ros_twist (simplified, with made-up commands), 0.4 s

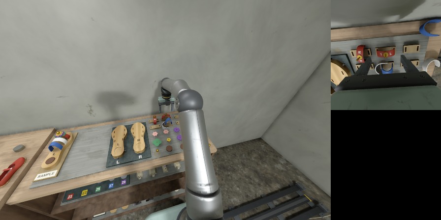R 679 -41 101, 0 0 -100, 1 -100 0, 84. Base. Camera 17 129 624, 77 -19 -60, -24 -97 0

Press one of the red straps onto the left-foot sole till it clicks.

twist: {linear: {x: 0.000, y: 0.000, z: -0.033}, angular: {x: 0.00, y: 0.00, z: 0.00}}
gripper: {position: 0.084}
cmd_vel: {linear: {x: 0.000, y: 0.000}, angular: {z: 0.000}}
